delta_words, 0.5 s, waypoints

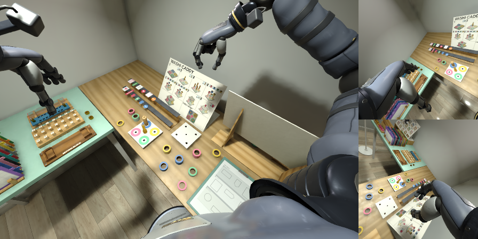R 100 270 453, 0 100 0, -96 0 29, 34, tips 15 22 125, 23 71 126, 6 71 125, -10 40 66, -22 39 59. L -307 233 264, 0 100 0, 34 0 -94, 96, tips 15 12 123, 21 -106 124, 4 -106 125, -13 -107 122, -28 -104 102. Base. Head -20 52. Camera 728, 0 79 61, 100 0 0

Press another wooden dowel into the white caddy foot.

R right 0 tipaway 0 close 1t500501499i500500500m500500500r500500500l501499500 L right 0 B500500473 E501500
